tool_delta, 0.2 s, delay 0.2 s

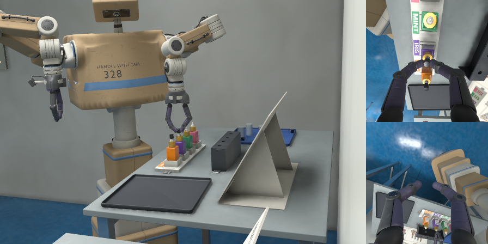R -458 286 1503, 0 100 0, -4 0 100, 23, tips 0 -20 146, 0 20 146. L -35 377 1603, 0 100 0, 97 0 -25, 7, tips 0 12 145, 0 -12 146. Base. Camera 1357, -1 21 98, 100 5 0

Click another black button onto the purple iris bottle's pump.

R500501500500500500499i500500500 L501500512500500500493t500466478i500548461 B500500500
